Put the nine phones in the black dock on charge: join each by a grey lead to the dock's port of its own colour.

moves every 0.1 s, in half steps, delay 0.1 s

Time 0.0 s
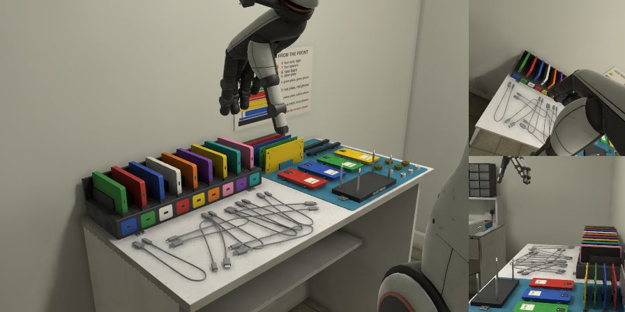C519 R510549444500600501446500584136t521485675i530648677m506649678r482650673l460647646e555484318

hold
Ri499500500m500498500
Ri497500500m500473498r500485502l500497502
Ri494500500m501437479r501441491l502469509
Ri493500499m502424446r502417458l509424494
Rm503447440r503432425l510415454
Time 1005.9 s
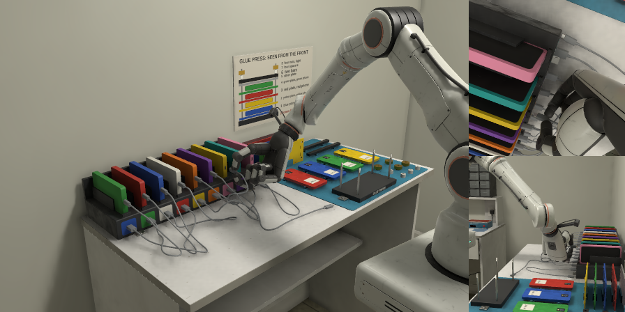C519 R499619546409512459512599503000t524552654i526580656m509564589r486561579l469560572e586518488

R491500509
R493500507498498500500
R496498504
hold
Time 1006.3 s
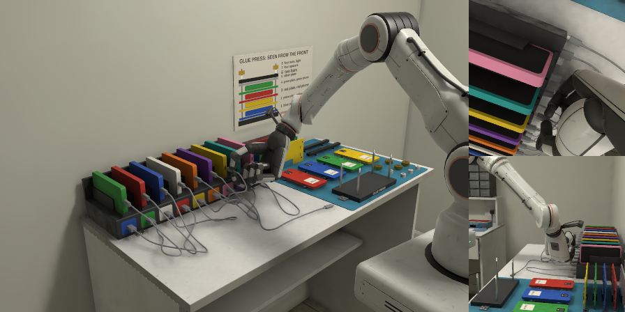C519 R497619548410512458512599501000t524552654i526580656m509564589r486561579l469560572e584521490

hold
hold
R500498500
R500496502498498498500
R500496502
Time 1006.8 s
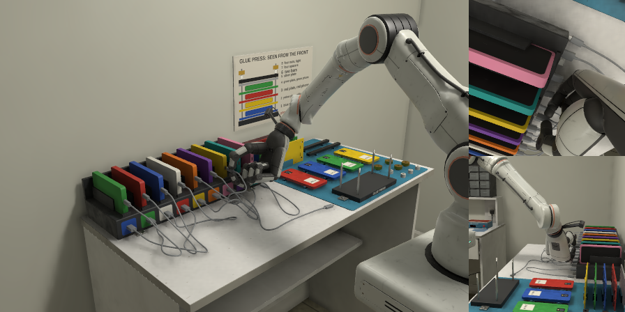C519 R497619549410512457512599501000t524552654i526580656m509564589r486561579l469560572e584521491

R498498502
R498498502
R498498502
R498498502
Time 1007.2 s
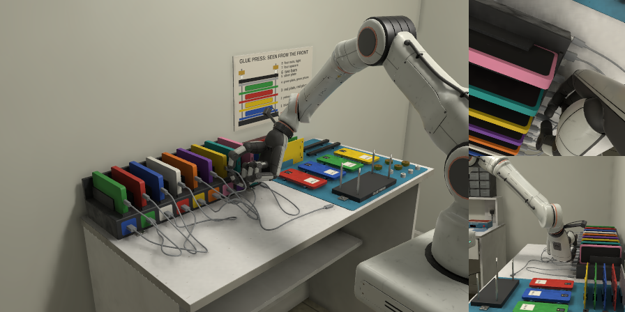C519 R497619549411512457514599500000t524552654i526580656m509564589r486561579l469560572e584523491

R498498502
R498498502
hold
hold
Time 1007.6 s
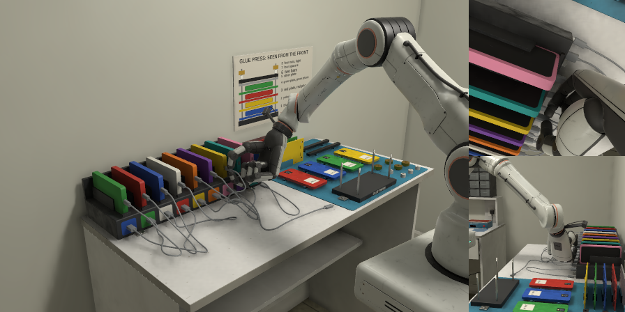C519 R496619550411512457514599500000t524552654i526580656m509564589r486561579l469560572e584523492

R498498502t503512495i502489495l501499500
R498498504t504519491i503483491r500500501
R496498506t504520490i503482489r499500500
R494496506i504481489
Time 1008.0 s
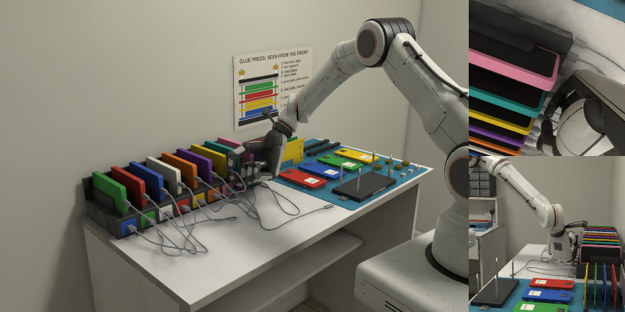C519 R496619550411512457514599500000t523553654i526580656m509564589r486561579l469559572e583524492

R494496506
R495498508t506518491
hold
hold
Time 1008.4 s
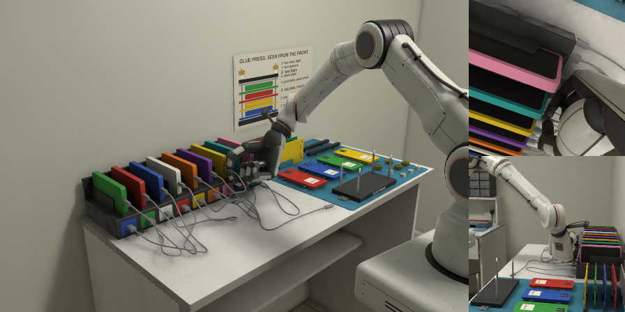C519 R495620551411512457514599500000t522554653i526580656m509564589r485561580l469559572e583525492

hold
R500496500t503510496i502490495
R502496498t499500500i500499500l500500501
R502496496t500499500i500501500l500500501
Rt500499499l501500500
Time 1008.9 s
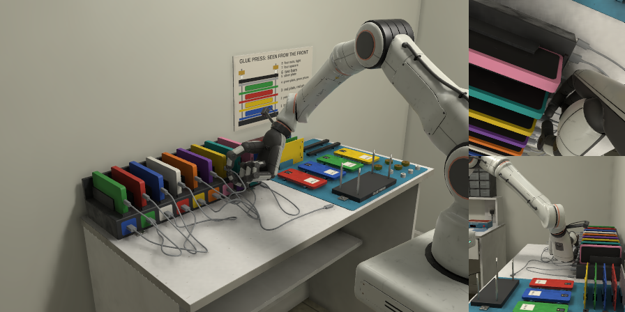C519 R495619551411512457514599500000t522553654i526581657m509564589r485561580l468559573e583524492

Rt500499499i500501499l501500500
R504498498t500498499i500502499
R510498501506500494500t501495500i499505499m500499506r500499502l501498503
R516498503511500487500t502495501i499506500m500499508r501497509l500499505
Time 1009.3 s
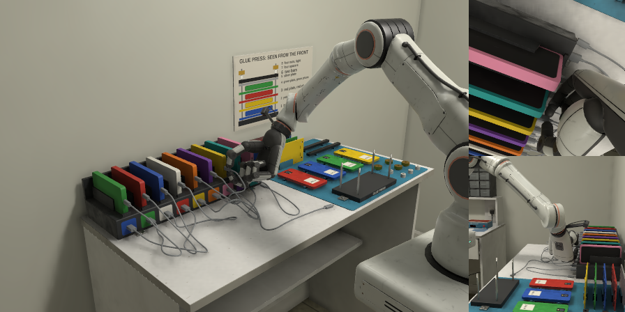C519 R495619551411513457514599500002t522550653i526582656m509564590r485561580l469559573e583524492

R521494508513500485500t502497501i499507501m499500508r500499507l502496505
R527492510513500487500t501499501m499502506r500499504l501498506
R533482511511500489500m500500503r500500503l500500504
R539472511511500487500i500499500m500500503l500501504
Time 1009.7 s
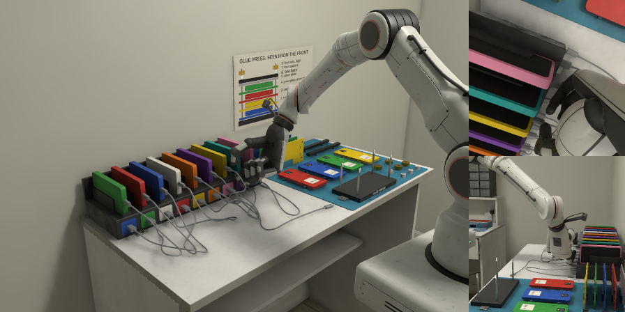C519 R500619553413526459524597510010t524546654i525590657m509564599r486558588l469555580e584519489

R534470507511498483500i500497500m500500503r500500503
R526474498514498479500m500500503r500500503l501500502
R527478492516498475500r500500503l501500502
R533478489518498469500m500499502r500499502
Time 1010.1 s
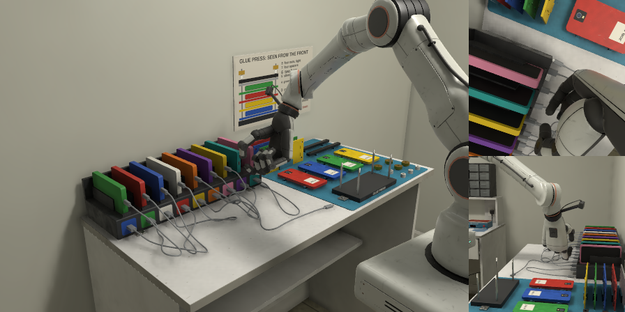C519 R507614554417541462536591519008t524546654i525588657m509563603r486558592l469556583e586512483

R535490487519496467500m500499502r500499502l501499501
R533500483517496465500
R535510483517498465500m500500502
R539510483517498465500
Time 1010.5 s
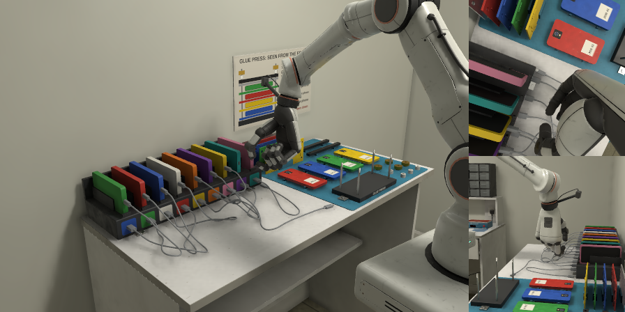C519 R516614552430564467556577530007t524546654i525587657m509562604r486557594l470555585e586505475

R541514485517498467500
R541520487517500465500
R539526487517500465500
R539528487517500465500
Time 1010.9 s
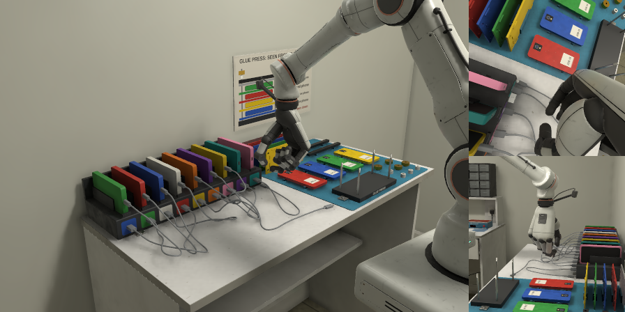C519 R526619550448582476572557539007t524546654i525587657m509562606r486557594l470555585e584501468

R537530489517500465500
R535532491517502465500
R531532490519502465500
R527532492521500468500
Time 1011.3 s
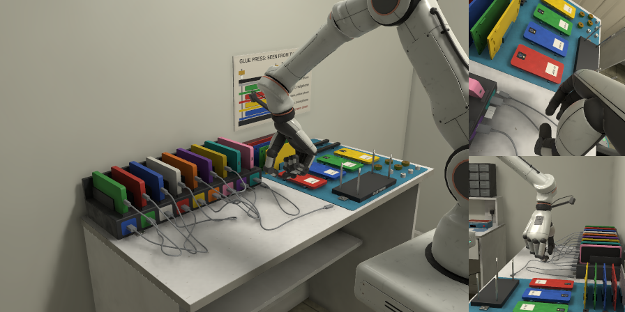C519 R535626548470595488584532544007t524546654i525587657m509562606r486557594l470555585e581500466

R518530495522500470500
R514530499524500470500
R506528500522500478500
R500528500517500485500
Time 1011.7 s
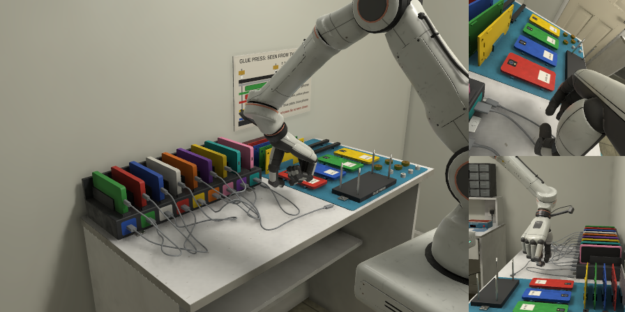C519 R540633549491600504588506548007t524546654i525587657m509562606r486557594l470555585e574503465

R498518502511500491500
R500504500
hold
hold
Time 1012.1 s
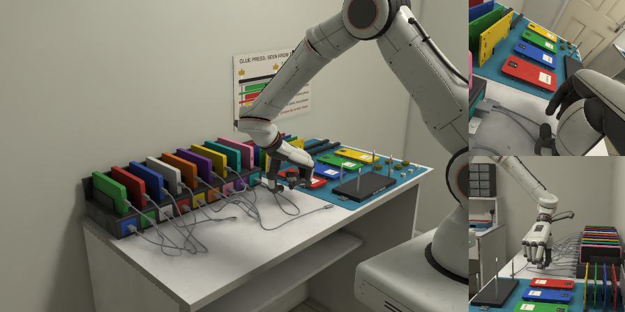C519 R539636550496599510588498548007t524546654i525587657m509562606r486557594l470555585e569506466

R502502498
R502514494500502500500
R505526490500506500500
R505532490500508500500
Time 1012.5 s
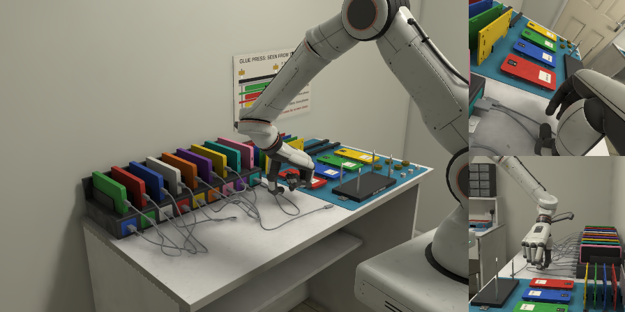C519 R540638549497599510588498547007t524546654i525587657m509562606r486557594l470555585e569507466

R505528492500506500500
R502518496
R502508498
hold
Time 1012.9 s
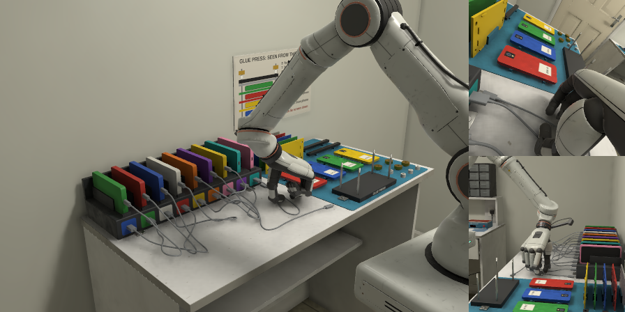C519 R540643548497599510590498543007t524547654i525587656m509562606r486557594l470555585e567510468

Rt501500501
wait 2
Rt500504500i500495500
R500502498
hold
Rt500502501i500496501
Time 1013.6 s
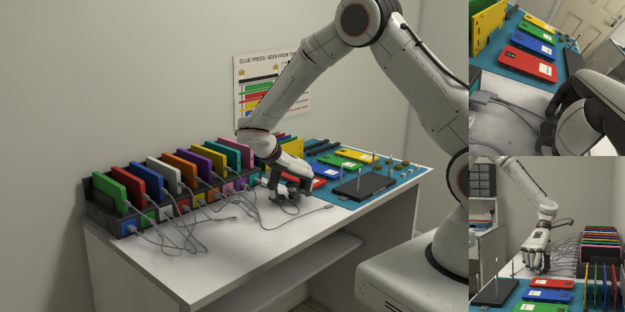C519 R540643548497599510590498543001t524550654i525583656m509562606r486557594l470555585e567510468

Rt500502501i500496501
Rt500502500i500495500
Rt500504500i500495500
Ri500495500
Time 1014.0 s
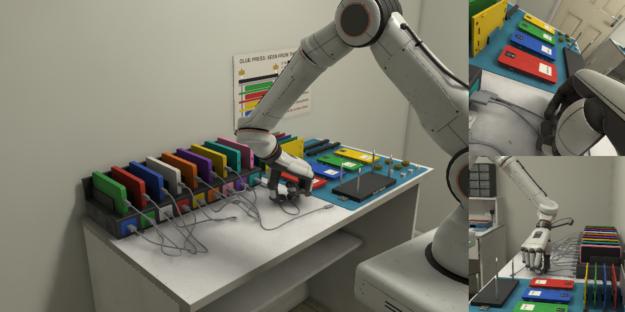C519 R540643548497599510590498543000t524552654i526579656m509562606r486557594l470555585e566510468

R502500498t500503500i500496500
Rt500503500i500496500
Rt500504501i500496500
Rt500504500i500496499
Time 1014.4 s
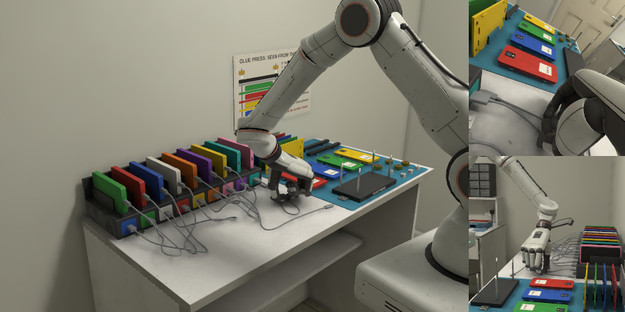C519 R540643548497599510590498543000t524556654i527574657m509562606r486557594l470555585e566510468

Rt500504500i501496499
Rt500500499i500499499
R502500498t501504497i501495497m500500498r500500499l500500499
R513498493500494500500t501509495i502490494m500499495r500500496l500500496
R528494480500484500500t502515493i503486492l501500496
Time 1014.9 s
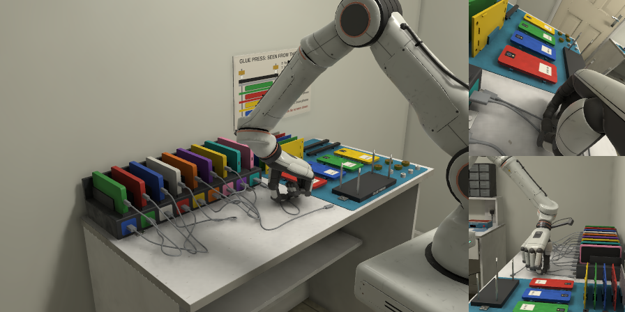C519 R540643548497599510590498544000t524557654i527574657m509562604r486557593l470555584e566510468

R544490473500478502500t502515492m500500495r500500496l501501496
R552492474500474502500i503486491m500500495r500500496l501501496
R554496476500474500500t502515492r500500496
R552498478500474500500m500500496r500501496l501501497
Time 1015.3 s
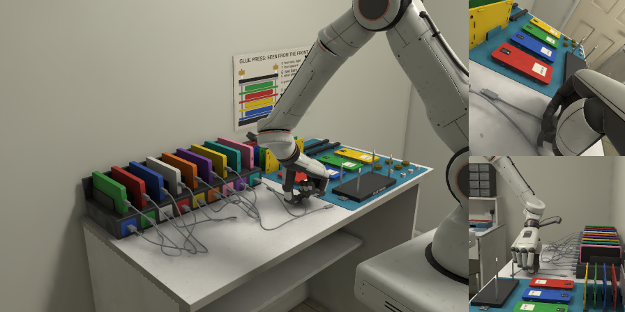C519 R549642542495599509581499559000t525557655i527574657m509562598r486557587l470556579e573502463

R552500478500472500500m500500496r500501496l500501497
R552500476500472500500m500500496r500501496l500501497
R542500481500478500500m500500496r499501496l500501497
R521500490m500501497
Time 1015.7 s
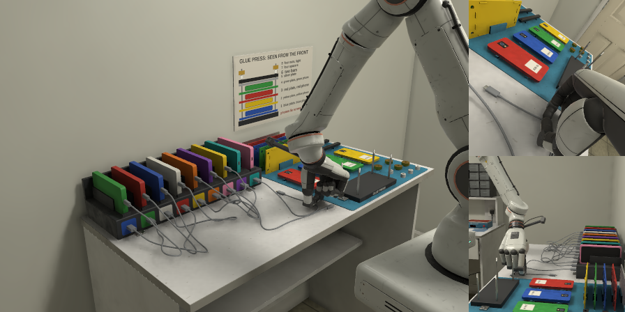C519 R560642538493599508567499574000t525557655i527574657m509562593r486558583l470557575e582496458

Rm500501497r499502498l500501498
Rt501513493i502487492m500502498l500501499
Rt501509496i502491495m500502498r500502498l500501499
Rt499507497i499493496r500502498
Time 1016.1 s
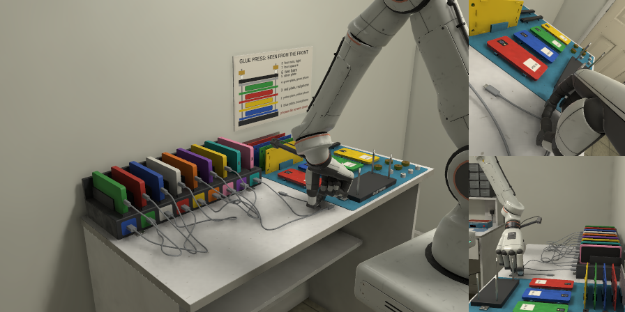C519 R561643537493599508565499576000t527557655i531573657m509564589r486560580l469559573e584495457

Rt498507496
R500498500r500501500
hold
Rm500500501
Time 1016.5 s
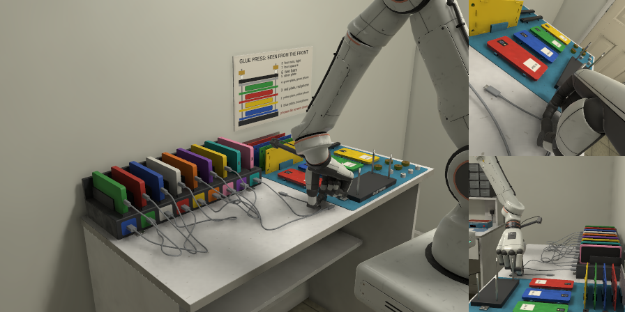C519 R561643537493599508566499576000t524557655i527574657m509565588r486561579l469559572e584495457

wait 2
Rt501506497i501495496m500499501r500500501l500500501
Rt500499498i499503498m500498506r500499502l501499502
Rt500490499i498512499m499498512r500498507l501497506
Rt500488500i498514500m499499513r500497508l501497510
Rt500490501
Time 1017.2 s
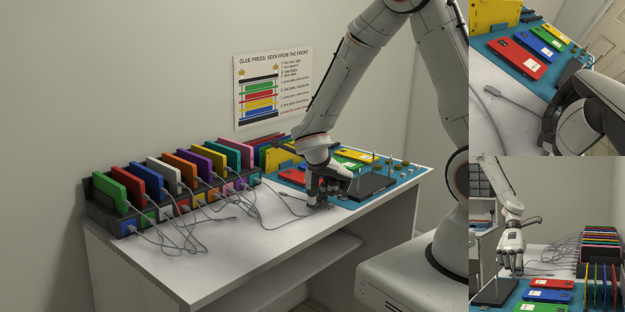C519 R561643537493599508566499576000t524555653i526578656m509562596r486560582l469558575e584495457

Rm500499504l501499505
Rm500500502r500500503l501500502
Rt500498501l501500502
Rr500500503
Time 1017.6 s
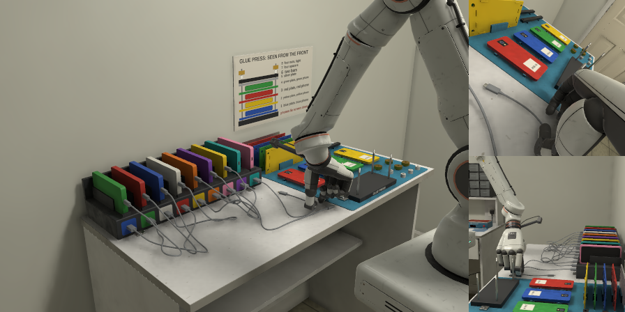C519 R561642537493599508566499576009t524545654i525589657m509561605r486558589l470555583e584495457

Rr500500503
R502498500
R500494500r500499502
R500486500
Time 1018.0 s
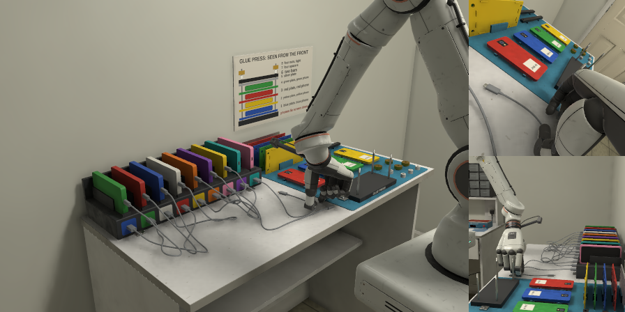C519 R561642537493599508566499576010t524544655i525589657m509562605r486558593l470556585e584495457

R500474498
R498464500502500500500t500501500
R492454503506500500500
R477456516510502503500
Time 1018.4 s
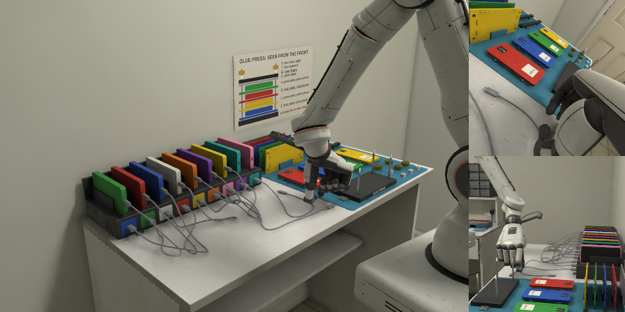C519 R560636538493599509565498576010t524544655i525589657m509562605r486557594l470556585e586493454

R461468533511504507500
R448484546511504509500
R442496550511504511500
R451510540509504509500
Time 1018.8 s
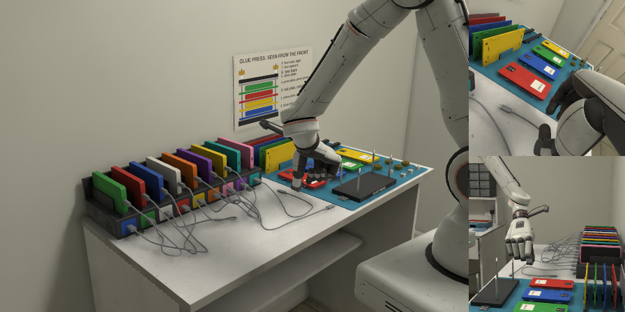C519 R550630546488598517568495573009t524545655i525589657m509562605r486557594l470556585e585493454

R470522524508504505500
R487520511
R496508504
R500500500502500502500
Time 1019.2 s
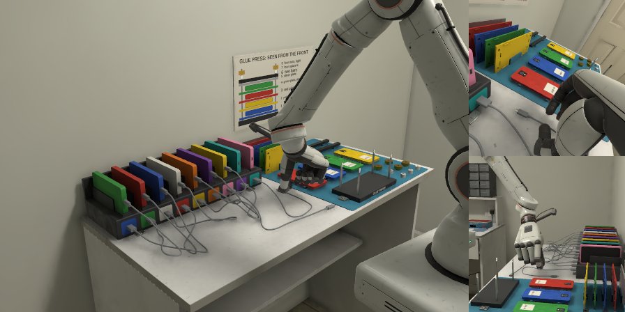C519 R544634551486597521569494572009t524545655i525589657m509562605r486557594l470556585e579497459

hold
hold
R497504508
R488512527500502500500
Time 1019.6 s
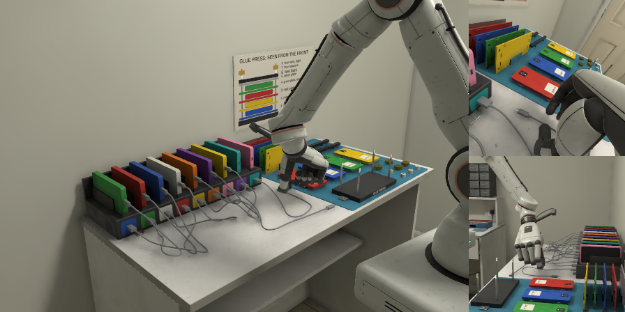C519 R544634551485596522570494572009t524545655i525589657m509562605r486557594l470556585e579498459

R479520540
R476520544500502502500
R483520533
R495520516
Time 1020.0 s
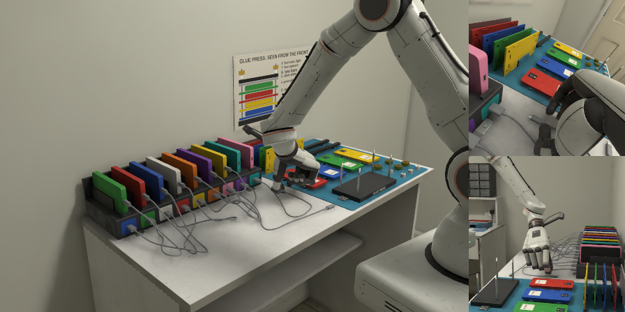C519 R539639560485596522571495571009t524545655i525589657m509562605r486557594l470556585e575503465

R502520502
R502516498
R502512498
R500508498500500500500
